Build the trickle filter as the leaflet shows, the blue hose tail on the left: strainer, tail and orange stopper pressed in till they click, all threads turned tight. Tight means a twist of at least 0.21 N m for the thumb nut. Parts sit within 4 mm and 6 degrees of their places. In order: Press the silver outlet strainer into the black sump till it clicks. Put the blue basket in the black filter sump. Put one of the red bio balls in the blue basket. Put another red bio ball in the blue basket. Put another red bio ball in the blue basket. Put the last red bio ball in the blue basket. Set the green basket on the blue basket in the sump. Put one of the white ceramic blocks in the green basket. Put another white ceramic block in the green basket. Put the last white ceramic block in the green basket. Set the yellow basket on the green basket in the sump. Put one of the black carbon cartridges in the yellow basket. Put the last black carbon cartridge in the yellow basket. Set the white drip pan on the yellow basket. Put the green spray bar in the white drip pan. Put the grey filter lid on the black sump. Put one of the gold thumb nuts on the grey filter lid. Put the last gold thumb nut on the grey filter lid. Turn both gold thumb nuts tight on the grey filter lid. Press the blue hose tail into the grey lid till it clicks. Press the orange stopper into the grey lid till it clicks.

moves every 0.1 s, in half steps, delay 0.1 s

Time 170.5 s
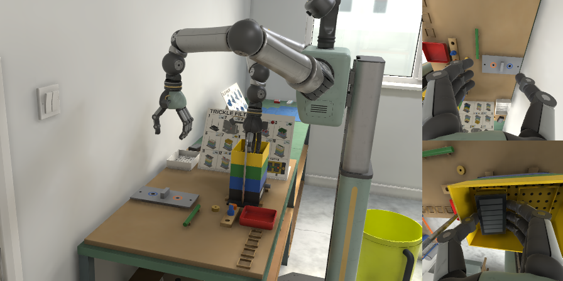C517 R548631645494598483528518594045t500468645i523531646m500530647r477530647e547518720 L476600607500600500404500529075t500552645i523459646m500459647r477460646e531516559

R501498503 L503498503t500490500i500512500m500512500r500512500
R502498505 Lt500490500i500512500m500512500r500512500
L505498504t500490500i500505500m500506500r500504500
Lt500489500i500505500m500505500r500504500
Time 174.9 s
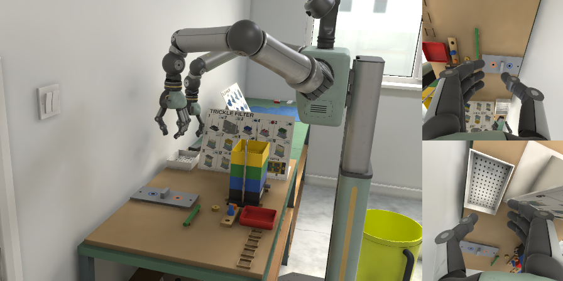C517 R485638736499600494600502507054t500463645i523535646m500535647r477535647e553533761 L476600607500600500404500529030t500525645i523477647m500477647r477477646e531516559

R498532600503532499500
R511534601504530500500
R520532600504528500500
R525530598503528499500
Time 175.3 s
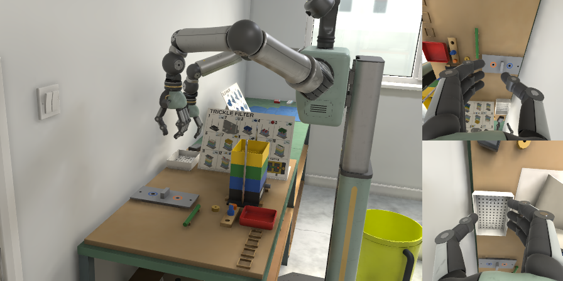C517 R485646761499600497598500481054t500463645i523535646m500535647r477535647e555543768 L476600608500600500404500529030t500525645i523477647m500477647r477477646e531516559

R526530596503528499500e515540526
R525532598503528499500e514544519
R527536599503528499500
R524538591504526500500 L502498501
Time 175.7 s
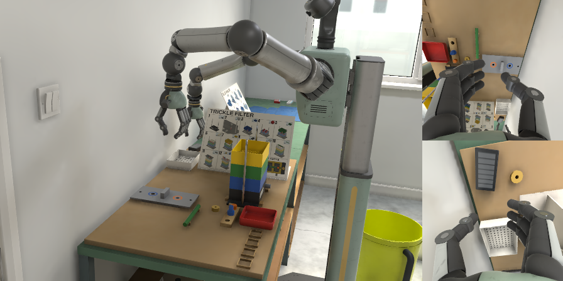C517 R490653782500600498592499461054t500463645i523535646m500535647r477535647e559551774 L476600608500600500404500529030t500525645i523477647m500477647r477477646e531516559

R522544586504524500500
R517546560502516501500
R510542528502508501500
R504528506
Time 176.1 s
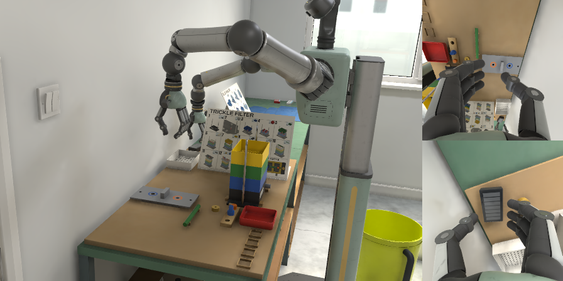C517 R493662795500600500586500450054t500463645i523535646m500535647r477535647e559558774 L476600608500600500404500529030t500525645i523477647m500477647r477477646e531516559

R503512497
hold
hold
hold
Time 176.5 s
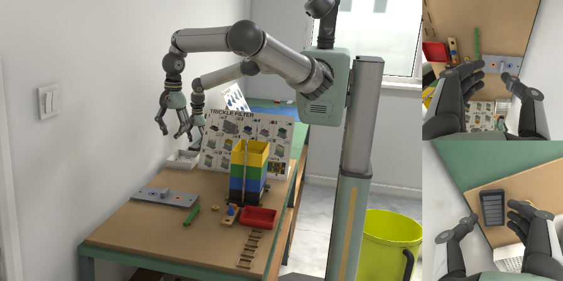C517 R493665795500600501586500449054t500463645i523535646m500535647r477535647e558561772 L476600608500600500404500529030t500525645i523477647m500477647r477477646e531516559

hold
hold
R505498498
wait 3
R503512497499500502500t500497500i500504500m500504500r500503500
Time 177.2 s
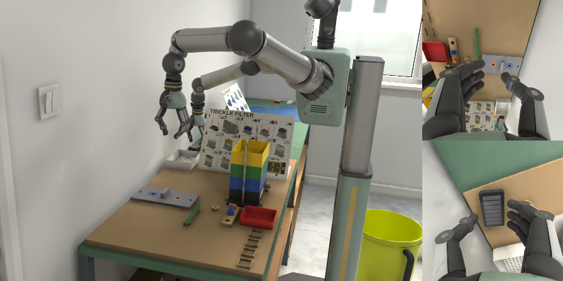C517 R493665795500600501586500449054t500463645i523535646m500535647r477535647e559561773 L476600608500600500404500529030t500525645i523477647m500477647r477477646e531516559

R502526496497500503500t500495500i500505500m500505500r500505500
R502534496i500505500
R501530498
R503518497
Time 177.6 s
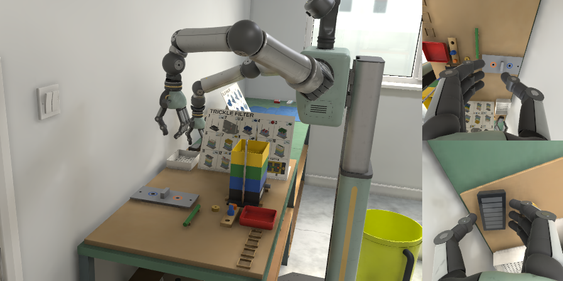C517 R492671795499600499586500449062t500460645i523539646m500539647r477539647e558566770 L476600608500600500404500529030t500525645i523477647m500477647r477477646e531516559

hold
hold
hold
hold
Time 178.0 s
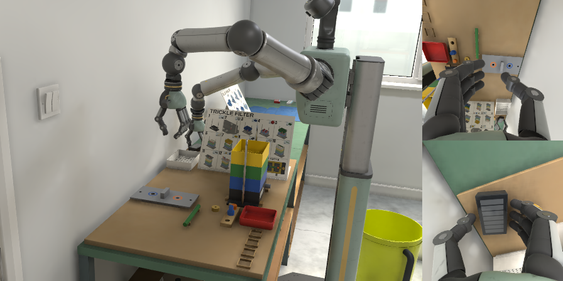C517 R492672795499600499586501449063t500459645i523540646m500539647r477540647e558567770 L476600608500600500404500529030t500525645i523477647m500477647r477477646e531516559

R504498500t500502500i500498500m500498500r500498500
Rt500505500i500495500m500495500r500495500
Rt500509500i500491500m500491500r500491500
Rt500505500i500495500m500495500r500495500
Rt500505500i500495500m500495500r500495500
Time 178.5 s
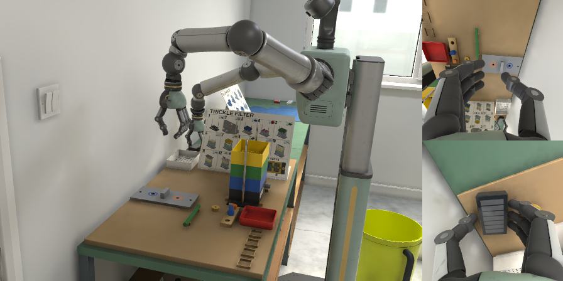C517 R492672795499600499586501449051t500465645i523533647m500533647r477533647e558567770 L476600608500600500404500529030t500525645i523477647m500477647r477477646e531516559

Rt500502500i500499500m500499500r500499500
Rt500510498i500495499m500494499r500494499
Rt500525492i500487497m500487497r500487497
R504494500t500537484i500480495m500479494r500479494
R505482498t500534486m500481495r500481495
R503466493502502501500t500531489i500482496
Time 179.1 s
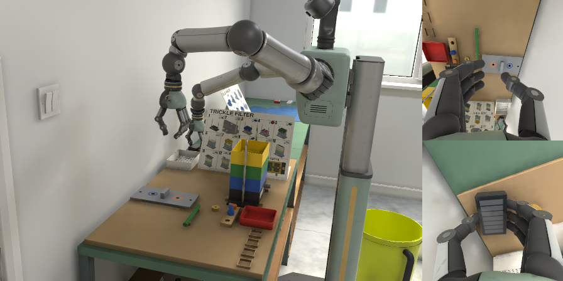C517 R492672795499600499586501449044t500469644i523531646m500531646r477531646e558566770 L476600608500600500404500529030t500525645i523477647m500477647r477477646e531516559

R496448470502510501500t500527491i500483496m500483496r500483496
R488434442503518499500t500525492i500485497r500484497
R483430425503522499500t500524493m500485497r500485497
R480432417503522499500t500523493i500486497r500486497
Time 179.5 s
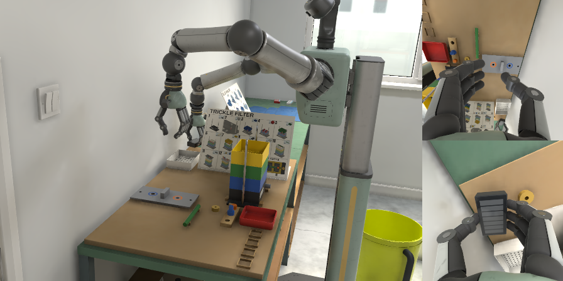C517 R491663789499600501582501443044t500469644i523531646m500531646r477531646e559559773 L476600608500600500404500529030t500525645i523477647m500477647r477477646e531516559

R480438417503522499500t500522493i500487497m500486497
R478440414503524499500t500521494i500488498m500487497r500487497
R480440417503524499500r500488497
R478438414503522499500e468466449
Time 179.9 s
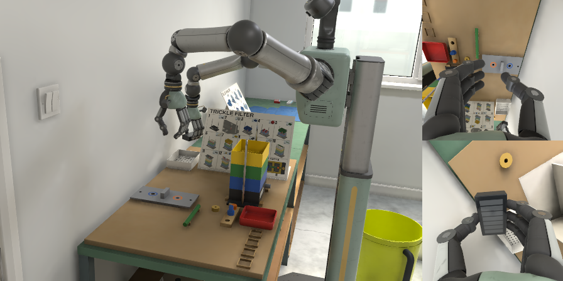C517 R485647768500600503570503428044t500469644i523531646m500531646r477531646e555550768 L476600608500600500404500529030t500525645i523477647m500477647r477477646e531516559

R480438415503522499500t500520495e468458443
R485440415503522499500i500489498m500488498e473456442
R490442413502524501500e475456441
R498444414502524501500e479456443
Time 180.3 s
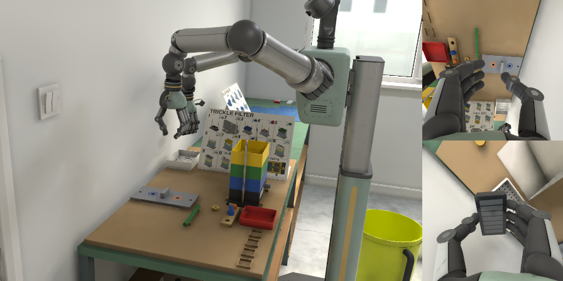C517 R481636751501600505558504419045t500468644i523530646m500530646r477530646e551542760 L476600607500600500404500529030t500525645i523477647m500477647r477477646e531516559

R506444411503522499500t500520495m500489498r500489498e485454443
R514448412504522500500t500519495i500490498r500490498e492454448
R524450410504524502500e494454454
R532456411502524501500t500518495e499456458
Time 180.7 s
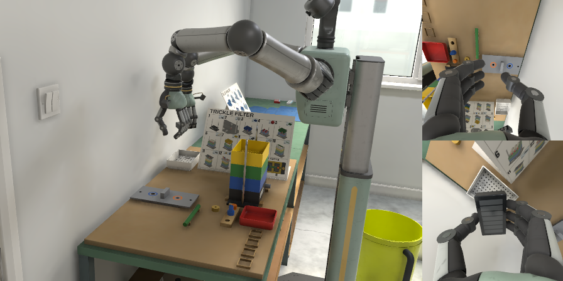C517 R482623729502600508541506409045t500468645i523530646m500530647r477530646e548528747 L476600607500600500404500529030t500525645i523477647m500477647r477477646e531516559

R544464414502522501500m500490498e502456461
R555470415502522501500e505458467
R565478421502524501500e509460475
R576486426504524502500e508470482
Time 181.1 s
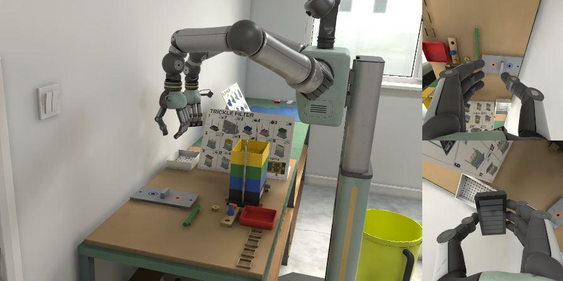C517 R491616710502600510525509404045t500468645i523530646m500530647r477530646e550518742 L476600607500600500404500529030t500525645i523477647m500477647r477477646e531516559

R580492432504522502500e506476485
R583496434502520501500e505478483
R585496435502520501500e503486484
R587498435502522501500e502486475
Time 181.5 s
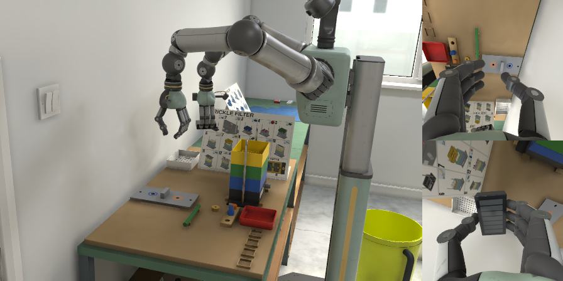C517 R506615697503599512511511401045t500468645i523530646m500530647r477530646e552514740 L476600607500600500404500529030t500525645i523477647m500477647r477477646e531516559

R584498436502522501500e504480467
R585498435502522501500e498488464
R584498438504520502500e494502465
R584498436504520502500e494502458
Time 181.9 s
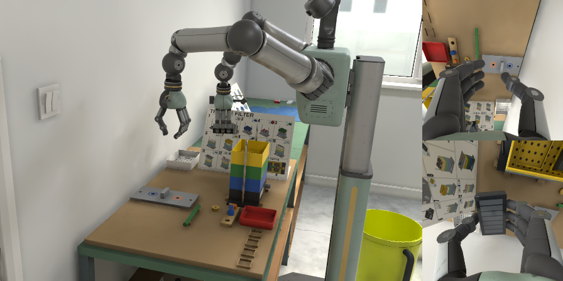C517 R527614681504599514493514401045t500468645i523530646m500530647r477530646e552510732 L476600607500600500404500529030t500525645i523477647m500477647r477477646e531516559

R585500435502522501500e502488446
R584502436502522501500e501488442
R580512441504520502500e494506443
R569522447501516503500
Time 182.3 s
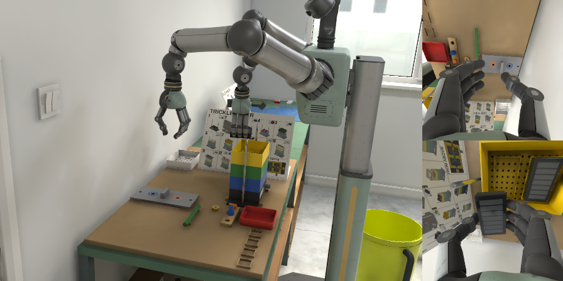C517 R543615668505599515479516404045t500468645i523530646m500530647r477530646e552508723 L476600607500600500404500529030t500525645i523477647m500477647r477477646e531516559

R544532469502510501500
R517532490500504500500
R502520501
hold
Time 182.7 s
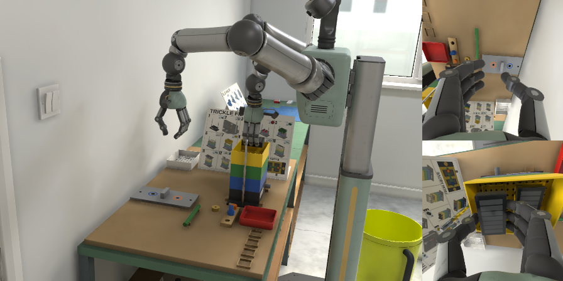C517 R552622661505598517471517406045t500468645i523530646m500530647r477530646e550514714 L476600607500600500404500529030t500525645i523477647m500477647r477477646e531516559

hold
hold
R504508502498500499500
R505518502496500498500
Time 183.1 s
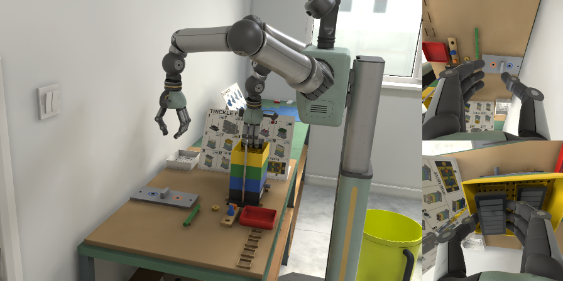C517 R552622661505599516471517406045t500468645i523530646m500530647r477530646e550514714 L476600608500600500404500529030t500525645i523477647m500477647r477477646e531516559

R505524504
R505526504
R504522502
R504516502
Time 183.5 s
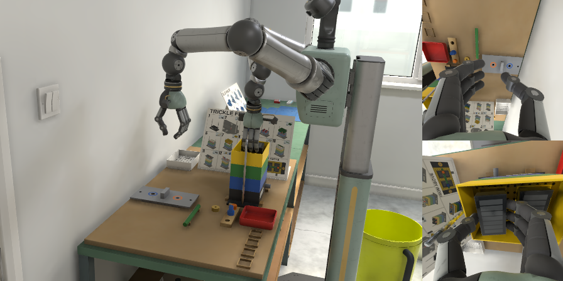C517 R552628661506599515471516406045t500468645i523530646m500530647r477530646e548518715 L476600608500600500404500529030t500525645i523477647m500477647r477477646e531516559

R504508502
R502502501
hold
hold
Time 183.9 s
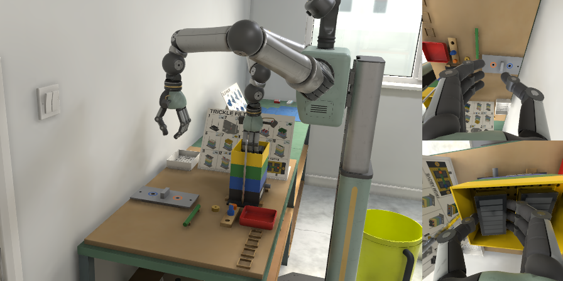C517 R552630661506599515471516406045t500468645i523530646m500530647r477530646e547519714 L476600607500600500404500529030t500525645i523477647m500477647r477477646e531516559

hold
hold
hold
R501498503
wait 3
R504500502t500509498i500495499m500495499r500495499
Rt500499500i500499500m500499500r500499500
R504498502i500501500m500501500r500501500
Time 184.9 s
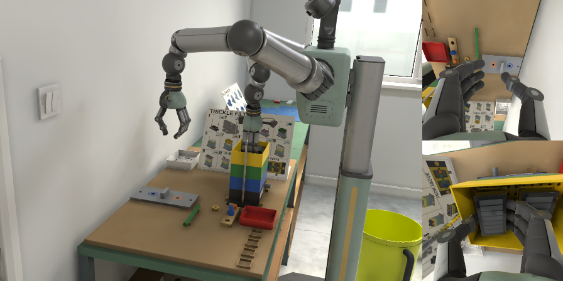C517 R552630661506599515471516406046t500467645i523531646m500531647r477531646e547519714 L476600607500600500404500529030t500525645i523477647m500477647r477477646e531516559

hold
Rt500500499i500502500m500502500r500502500
Rt500499500
Rt500498500i500503500m500503500r500503500
Rt500497500i500503500m500503500r500503500
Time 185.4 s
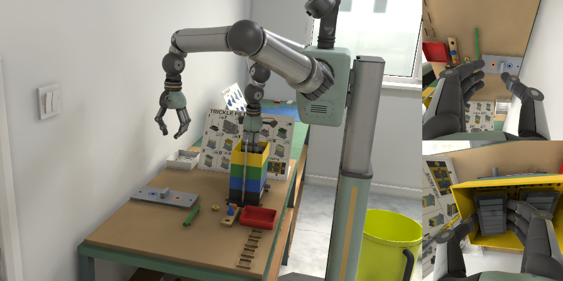C517 R552630661506599515471516406049t500466644i523532647m500532647r477532646e547519714 L476600607500600500404500529030t500525645i523477647m500477647r477477646e531516559

Ri500502500
Rt500497500
R502492501t500497500
R502478501t500497500
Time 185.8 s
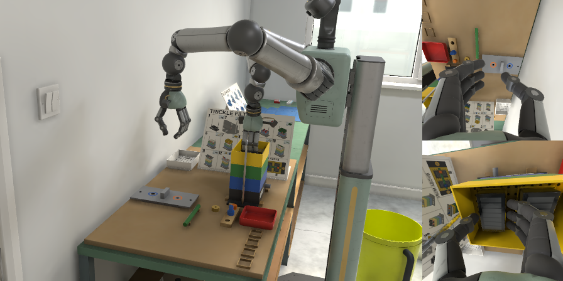C517 R552630661506599515471516406052t500465644i523534647m500534647r477534646e547519714 L476600607500600500404500529030t500525645i523477647m500477647r477477646e531516559

R502468501t500499500
R502466501
R503472499
R502486501
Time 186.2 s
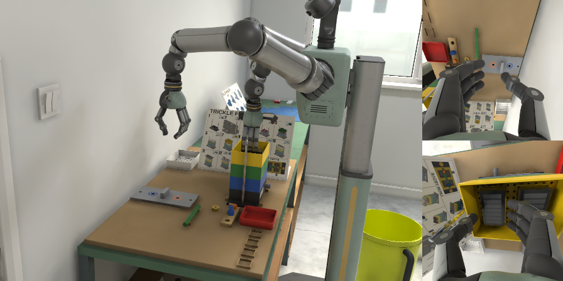C517 R552623661506599515471516405055t500463644i523534647m500535647r477535646e549515716 L476600607500600500404500529030t500525645i523477647m500477647r477477646e531516559

R504496502
hold
hold
R495488507499506502500t500497501i500504500m500504500r500504500e505488504
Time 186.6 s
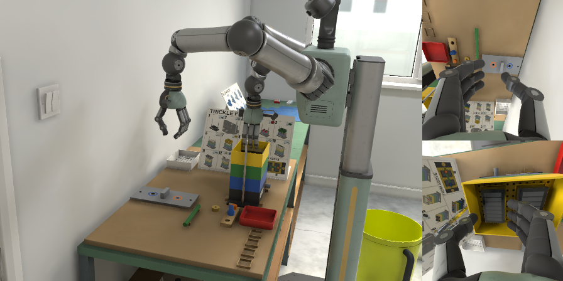C517 R552622661506599515471516406055t500463644i523534647m500535647r477535646e549515716 L476600607500600500404500529030t500525645i523477647m500477647r477477646e531516559

R486474511498514504500t500493501i500508500m500507500r500507500
R474462524498522504500t500490500i500511500m500510500r500510500
R463460534498530504500t500488500i500512500m500512500r500512500
R453470543499534506500t500487500i500512500m500512500r500512500
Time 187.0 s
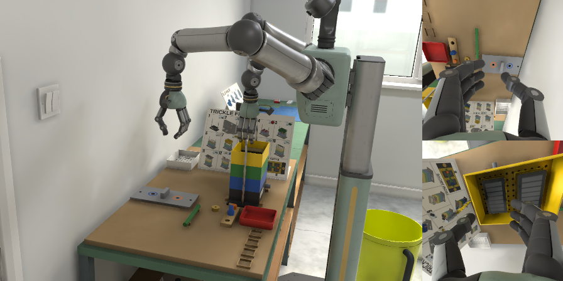C517 R548616664506599513460514410068t500456645i523542647m500542647r477542647e550512720 L476600607500600500404500529030t500525645i523477647m500477647r477477646e531516559

R447486547499536506500t500487500i500512500m500512500r500512500
R445506550498536505500t500487500i500512500m500512500r500512500
R445520552498536505500t500487500i500512500m500512500r500512500
R442530558499536506500t500487500i500512500m500512500r500512500e496524540
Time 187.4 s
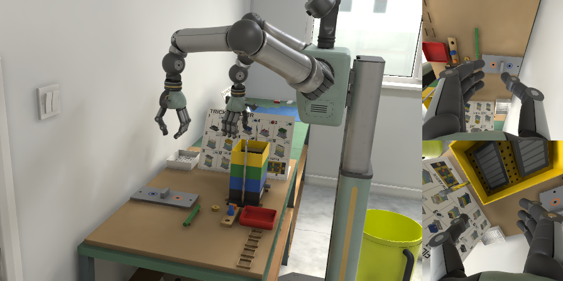C517 R535615675505599510436511424097t500442645i523557647m500557647r477557647e551512731 L476600607500600500404500529030t500525645i523477647m500477647r477477646e531516559

R441536560499536506500t500488500i500512500m500512500r500512500e497526538
R441540560498536505500t500488500i500511500m500511500r500512500e495532537
R441540560498536505500t500491500i500508500m500508500e494534534
R441540560498534505500
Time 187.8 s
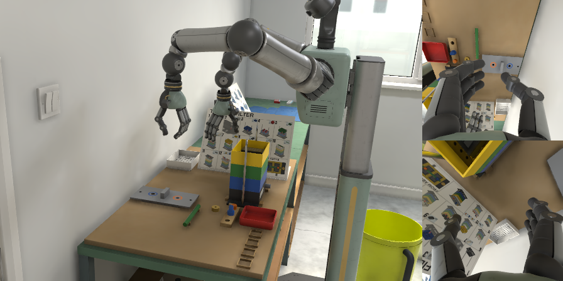C517 R521623687504600508417508444126t500428645i523572647m500572647r477572647e550518740 L476600607500600500404500529030t500525645i523477647m500477647r477477646e531516559

R442540558498534505500i500501500m500501500
R439542559498536505500
R440540557498536505500
R441540560498536505500
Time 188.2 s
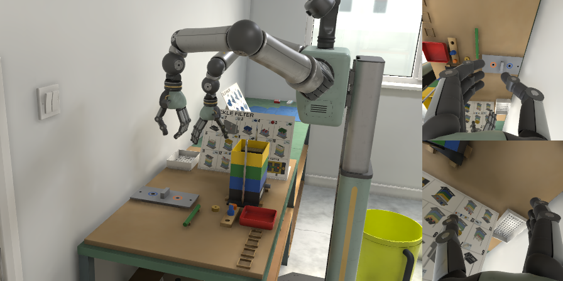C517 R507633700503600505405505468126t500424645i523574647m500574647r477574647e549526747 L476600607500600500404500529030t500525645i523477647m500477647r477477646e531516559

R441540560496536505500e493538510
R439540559496536505500
R439540559498536505500
R441544560498536504500
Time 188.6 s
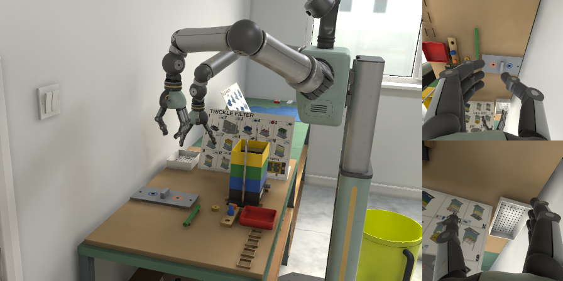C517 R494642712501600502400502495126t500424645i523574647m500574647r477574647e548534750 L476600607500600500404500529030t500525645i523477647m500477647r477477646e531516559

R440544557497534503500
R444550554497532503500e487570479
R450556550498530504500
R470552533499520502500
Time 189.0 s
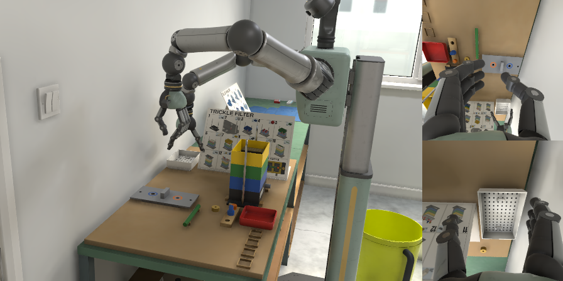C517 R479654726501600500403501524126t500424645i523574647m500574647r477574647e545551746 L476600607500600500404500529030t500525645i523477647m500477647r477477646e531516559

R491538511
R502520501
hold
R504498500
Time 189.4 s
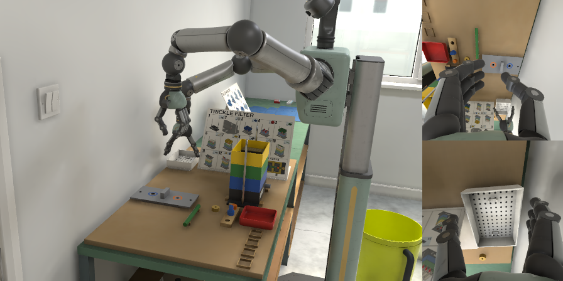C517 R477660727500600499404500527126t500424645i523574647m500574647r477574647e544556744 L476600607500600500404500529030t500525645i523477647m500477647r477477646e531516559

hold
R504500502
R504508500499500502500
R504518500
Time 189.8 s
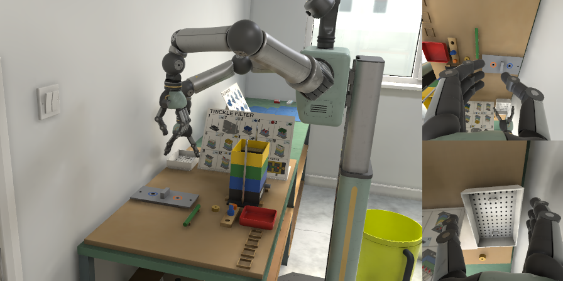C517 R477661727500600499404500526126t500424645i523574647m500574647r477574647e544556744 L476600607500600500404500529030t500525645i523477647m500477647r477477646e531516559

R504530500
R504534500
R504530500e501536483
R504522502
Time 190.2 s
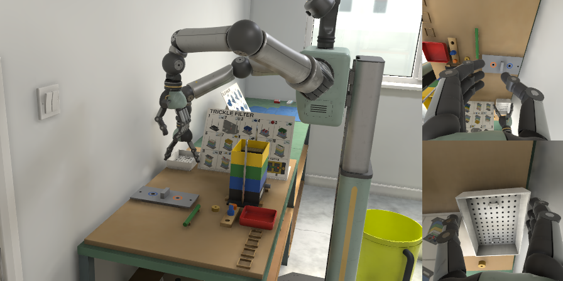C517 R478668727500600499404500527126t500424645i523574647m500574647r477574647e544562742 L476600607500600500404500529030t500525645i523477647m500477647r477477646e531516559

R504512502
hold
hold
hold
hold
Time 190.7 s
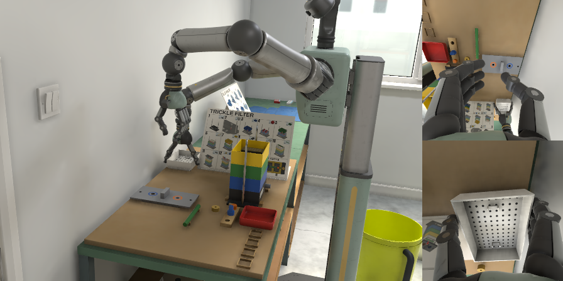C517 R477669727499600499404500527126t500424645i523574647m500574647r477574647e544563742 L476600607500600500404500529030t500525645i523477647m500477647r477477646e531516559

hold
R505498502
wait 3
Rt500504500i500497500m500496500r500496500
Rt500507500i500493500m500493500r500493500
Rt500510500i500490500m500490500r500490500
